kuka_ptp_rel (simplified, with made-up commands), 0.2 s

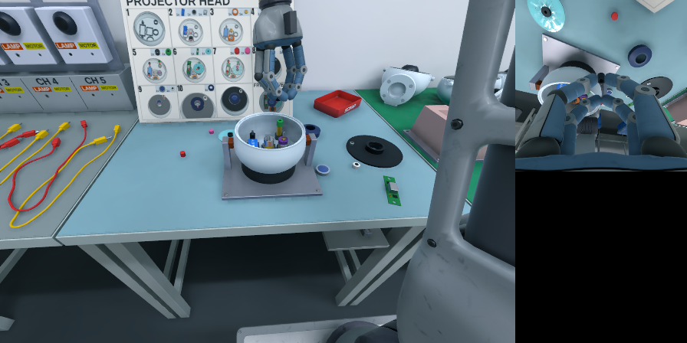R joints -14 16 86 -3 94 80, 756 101 890, -25 -12 -96, 42 -91 0, 7, tips 18 -11 147, 18 12 147, -18 7 145, -18 -7 145. Torso joints 95. Base. Head -4 43. Camera 317 184 1071, 73 -5 -68, -7 -100 0

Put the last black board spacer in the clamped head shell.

PTP_REL {A1 -0.43, A2 -3.70, A3 3.57, A4 4.77, A5 -0.11, A6 16.80}
GRIP(0.0)
